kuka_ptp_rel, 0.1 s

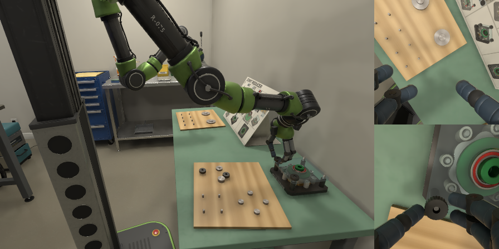R joints 9 29 52 35 -90 75, 617 -252 78, 0 -6 -100, 6 -100 6, 28, tips 0 -23 144, 12 22 146, -12 22 147. L joints 17 5 124 37 -97 127, 512 280 307, 18 3 -98, 66 -75 10, 57, tips 0 31 145, 12 -57 147, -12 -29 147. Torso joints 825. Base. Camera 74 -748 515, 30 86 -41, 94 -34 -3

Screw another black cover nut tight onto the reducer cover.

R: PTP_REL {A1 -0.30, A2 2.07, A3 -3.87, A4 -2.54, A5 -1.76, A6 -6.90}
R: GRIP(27.3)
L: PTP_REL {A1 0.05, A2 -0.03, A3 0.05, A4 0.04, A5 -0.03, A6 -0.02}
